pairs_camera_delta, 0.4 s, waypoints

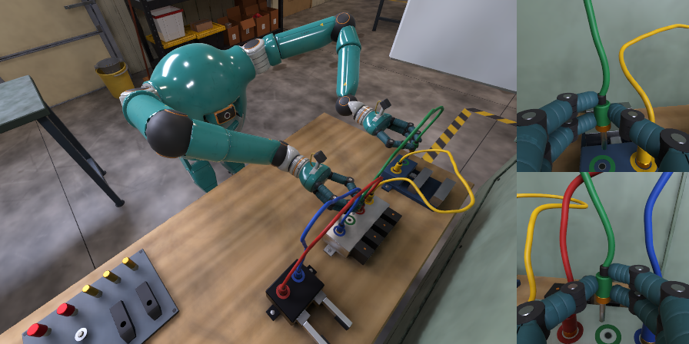R 231 70 550, 74 52 -42, -67 53 -52, 8, tips 0 -12 144, 12 12 146, -12 13 146. L 440 -82 662, 60 62 -51, -79 53 -29, 7, tips 0 12 145, 12 -12 146, -12 -12 147. Base. Camera 586, -6 -66 -75

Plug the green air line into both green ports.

R: position x=-6 y=+11 z=+6 rotation rx=-0.5 ry=+0.2 rz=-0.1 grip=-8 thumb thumb_x=+0 thumb_y=+20 thumb_z=-10 index index_x=+0 index_y=-15 index_z=-7 middle middle_x=+0 middle_y=-17 middle_z=-8 | L: position x=+1 y=+6 z=+13 rotation rx=+0.2 ry=+0.4 rz=-0.3 grip=-7 thumb thumb_x=+0 thumb_y=-30 thumb_z=-18 index index_x=+0 index_y=+22 index_z=-11 middle middle_x=+0 middle_y=+26 middle_z=-13 | base forward=+0 left=+0 turn_left=+0.0
